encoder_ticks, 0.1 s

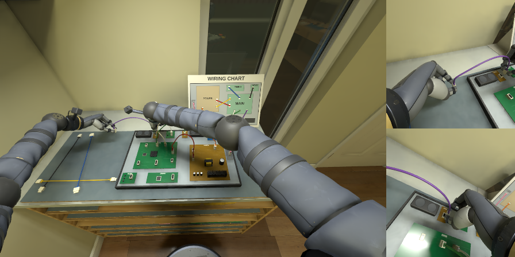R joints 77 -11 -94 43 52 -59 78, 673 127 84, -4 18 -98, 99 -15 -6, 2, tips 16 34 124, 17 57 125, 7 45 63, -10 43 56, -22 42 51. L joints 58 41 -50 43 106 -55 -15, 692 340 93, -5 -59 -80, -100 9 0, 2, tips 15 -34 124, 16 -58 126, 6 -45 66, -10 -42 59, -21 -40 53. Torso joints 793. Base. Camera 131 -9 626, 70 -8 -71, -11 -99 0
2924,1925,975,2533,2645,1375,2935,2,16,34,124,17,57,125,7,45,63,-10,43,56,-22,42,51,2702,2517,1480,2535,3258,1424,1877,2,15,-34,124,16,-58,126,6,-45,66,-10,-42,59,-21,-40,53,793,0,0,2048

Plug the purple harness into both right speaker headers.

2921,1925,974,2531,2641,1381,2935,0,17,45,120,18,46,122,7,45,63,-11,43,56,-22,42,50,2702,2517,1480,2535,3258,1423,1877,0,16,-41,122,17,-50,124,6,-45,66,-10,-41,59,-21,-40,53,793,0,0,2048
